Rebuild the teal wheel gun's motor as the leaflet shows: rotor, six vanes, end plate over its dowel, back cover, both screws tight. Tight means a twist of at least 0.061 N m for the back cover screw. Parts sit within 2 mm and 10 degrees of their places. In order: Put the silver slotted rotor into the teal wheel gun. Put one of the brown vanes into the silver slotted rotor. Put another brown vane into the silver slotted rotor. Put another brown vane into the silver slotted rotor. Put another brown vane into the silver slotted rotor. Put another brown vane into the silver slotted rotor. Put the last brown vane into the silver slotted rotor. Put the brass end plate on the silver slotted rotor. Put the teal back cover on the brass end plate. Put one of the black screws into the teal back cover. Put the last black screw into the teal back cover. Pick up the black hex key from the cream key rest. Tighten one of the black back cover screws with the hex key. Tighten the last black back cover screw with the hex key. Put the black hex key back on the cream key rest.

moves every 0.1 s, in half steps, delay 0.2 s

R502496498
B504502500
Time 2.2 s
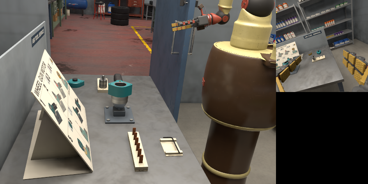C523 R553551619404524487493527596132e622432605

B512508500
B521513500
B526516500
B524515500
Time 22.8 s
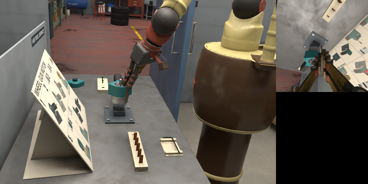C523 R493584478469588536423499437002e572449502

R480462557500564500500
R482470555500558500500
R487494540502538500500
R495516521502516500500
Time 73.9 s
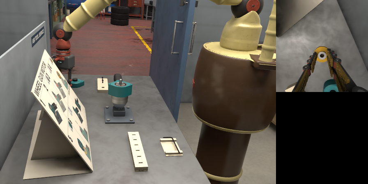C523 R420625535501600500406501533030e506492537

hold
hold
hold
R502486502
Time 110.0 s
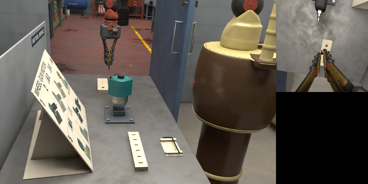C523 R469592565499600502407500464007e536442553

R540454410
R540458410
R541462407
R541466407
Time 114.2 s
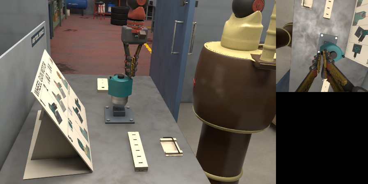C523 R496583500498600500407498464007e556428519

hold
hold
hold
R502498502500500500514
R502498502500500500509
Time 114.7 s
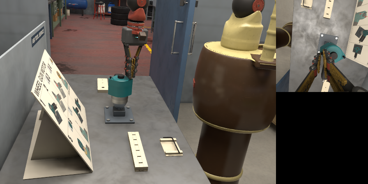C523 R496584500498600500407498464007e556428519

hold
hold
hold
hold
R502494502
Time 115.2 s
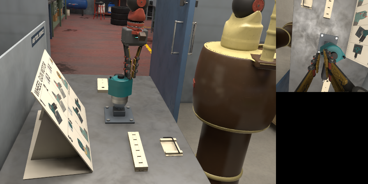C523 R496584500498600500407498464016e556428519

R504480499500498502500
R509470495500492502500
R520480481500472500505
R530502468502450498500
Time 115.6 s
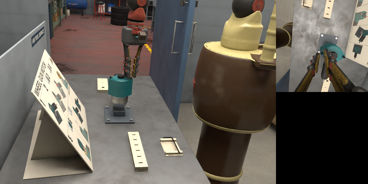C523 R496583500498600500407498463016e557427519

R533516461502438500500
R535518459500436500500
R535516461500436498505
R537516462502434498500
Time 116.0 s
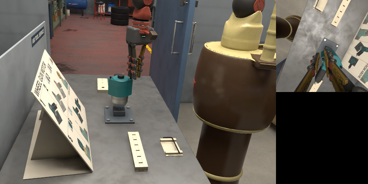C523 R502583492498600500428499431017e560427515

R535518463500434500497
R535518461500436500500
R535518461500436500500
R535520461500434500507
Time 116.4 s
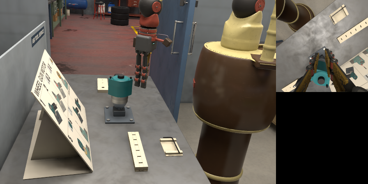C523 R509588483499600500469500405021e560429509

R535520461500434498500
R535520461500436498500
R535522461500436500500
R537524460498434500500
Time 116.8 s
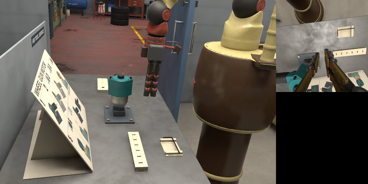C523 R516592475499600501512501401018e561431504

R537526458498434500500
R537528460500436500500
R535528459500436500500
R535528459498436500500
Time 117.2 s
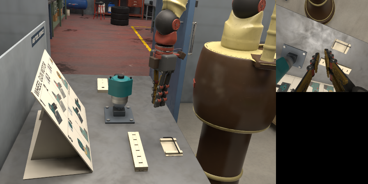C523 R523598466499600500558501419018e562434496

R537528460498434500500
R535528461500434500500
R535528461500436500500
R535528461500438498500
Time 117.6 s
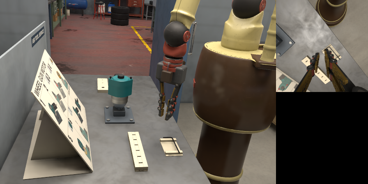C523 R531606456499600500592501462018e563441486

R532532467498444498500
R524536472498454500500
R516538486498472500500
R507532493
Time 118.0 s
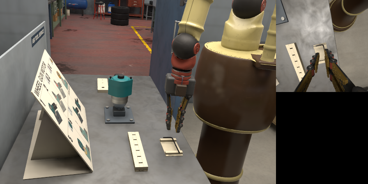C523 R537612448500600500600500501018e564445480

R504518499
hold
hold
hold
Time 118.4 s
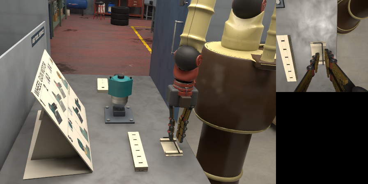C523 R539620446500600500599500513018e563451476

R505510503
R505524503500500500496
R505528505
R505522503500500502500
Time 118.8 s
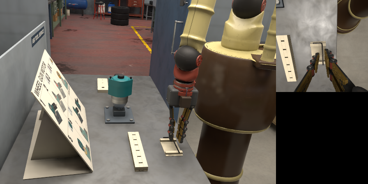C523 R539621446500600499599500513018e563452475

R505510503500500502506
hold
hold
hold
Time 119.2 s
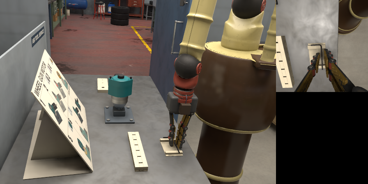C523 R540626447500600500599500513014e562456473

hold
R500498500500500500486
hold
R502496502
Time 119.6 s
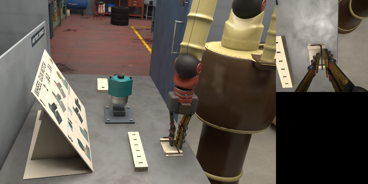C523 R540626447500600500599500513014e562456473

hold
hold
hold
hold
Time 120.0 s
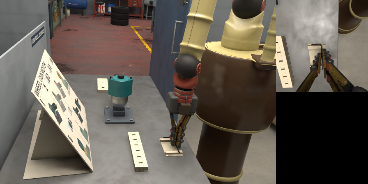C523 R540626447500600500599500513004e562456473

hold
R502486502503496504500
R502470502509492509500
R501446506516486516500
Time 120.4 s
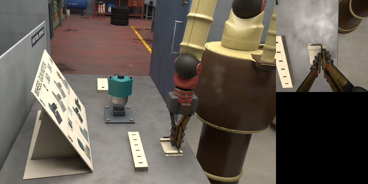C523 R540626447500600500599500513003e562456473

R495426511523482523500
R483414523530478530500e559462502
R467414537533474534500e549468505
R452420549535472535500e537478507
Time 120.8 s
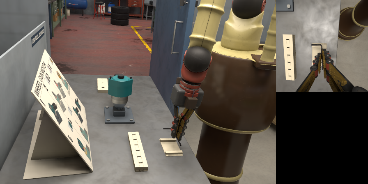C523 R539616447489599510597508523003e570449474

R444430560537472535500
R438434563536472537500
R441436565536472537500
R441436567536472537500
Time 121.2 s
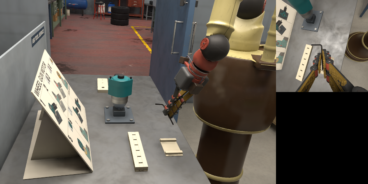C523 R530600457462588528586522546003e579443477

R441436567538472537500
R441436567536472537500
R441436567536472537500
R441438567536472537500
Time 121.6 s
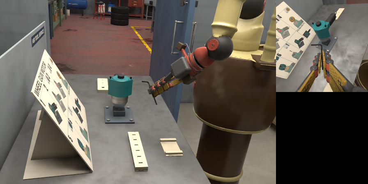C523 R516587471435566537567526569003e581443481

R440438565536472537500
R440444561536472537500
R439458553533474534500
R437478543529478530500
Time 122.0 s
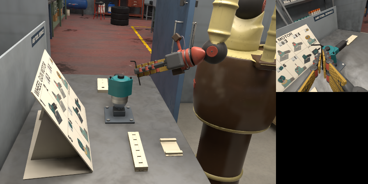C523 R502574485414538535544520587003e578446485

R438496531526480527500
R444508520521482523500
R458512514517484520500
R473510510514488514500
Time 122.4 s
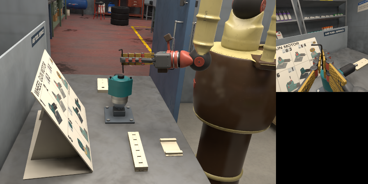C523 R488569493404512524525508597003e566456488

R491504507
hold
hold
hold
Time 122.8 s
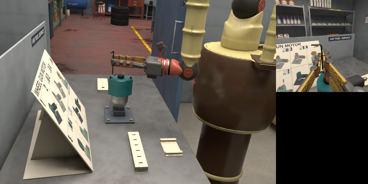C523 R481572495401500516516500599003e557466490

hold
R499502504500496500500
R499504506500494500500
R501506506500494500500
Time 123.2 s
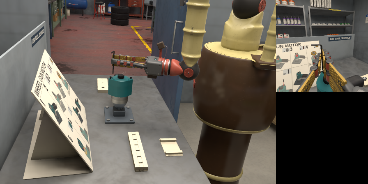C523 R481571495401500516516500599003e557466490

R501504506500494500500
R501504506500494502500
R499502504
R499500504
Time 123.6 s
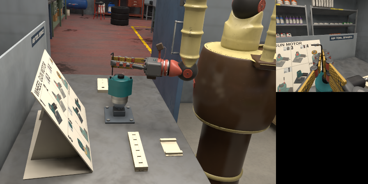C523 R480573496401500511511500599003e555468493

R498500502
R500500502
R498500502
hold
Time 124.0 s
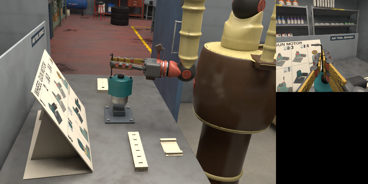C523 R480574496401500510510500599003e554469493

R498498502
R498500502
R498500502
R502496502
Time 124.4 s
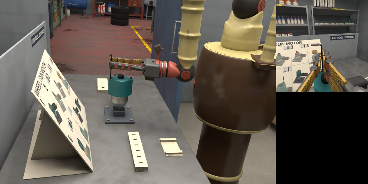C523 R479575496401500510510500599003e554470493

hold
hold
hold
hold
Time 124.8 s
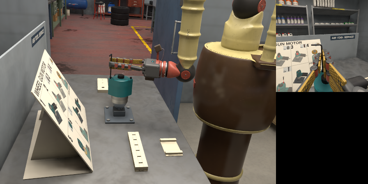C523 R479575496401500510510500599003e554470493

hold
R502498502
R502500502
R502502502
R502504502
R502496502
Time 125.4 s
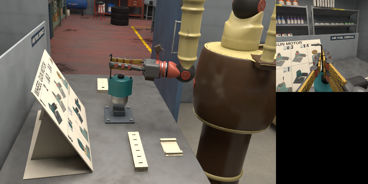C523 R479575496401499510510500599003e553470493

hold
hold
hold
hold
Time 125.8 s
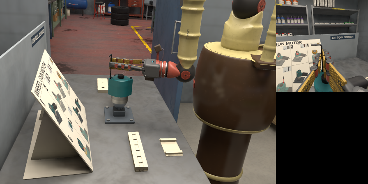C523 R479575496401500510510500599003e554470493

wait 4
R502500502
R502502502
R502502502
R502500502
hold
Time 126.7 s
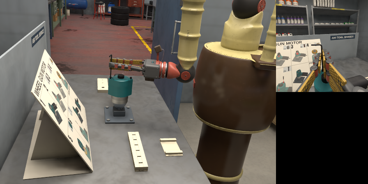C523 R479575496401499510510500599003e553471493

R502496502
hold
hold
hold
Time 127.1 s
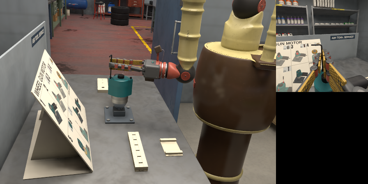C523 R479575496401500510510500599003e553471493

hold
hold
R502496502498500500524
hold
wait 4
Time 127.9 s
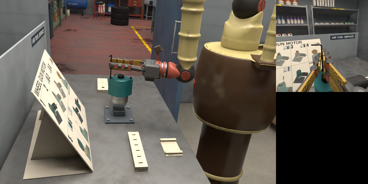C523 R479575496401500511511500599003e553470493

hold
hold
R512496502
R528496500
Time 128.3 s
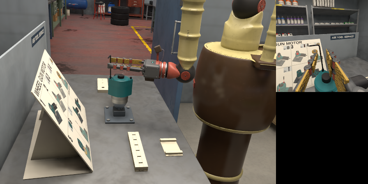C523 R479575496401500510510501599030e553470493

R536488499495506495500
R531476502484518486500
R523466503471530478500
R517462504462538473500
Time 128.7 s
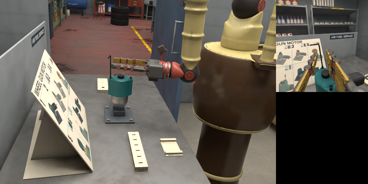C523 R483575496401502512512502599030e557468491

R513458504459544467500
R511456505457546466500
R513456504455544466500
R513456504457544466500
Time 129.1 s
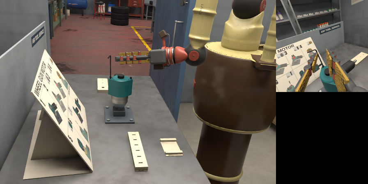C523 R487566496412529536543523587030e571442494

R508456501457546466500
R501456496457546466500
R491462493457544466488
R479474491457544466500
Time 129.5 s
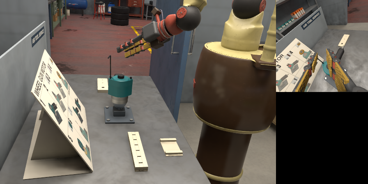C523 R489558496437562547575533558030e576425504

R468486488457544466500
R462498487455544466500
R462504487455544468500
R464506489457542470500
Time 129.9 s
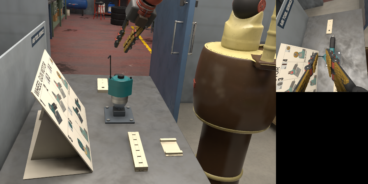C523 R484554493470587538595524520020e568421509

R471504492464534475500
R481502495473524482500
R492500497484516488500
R498498500
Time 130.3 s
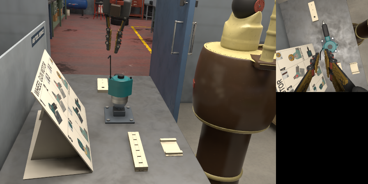C523 R476556491497599516599505488018e556424514

hold
R502496502
hold
R502496502498500500500
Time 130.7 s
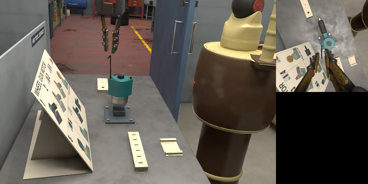C523 R475556490502599512599500483018e555425514

R503498504
R501508506498500498500
R501520508
R501526508497498496500
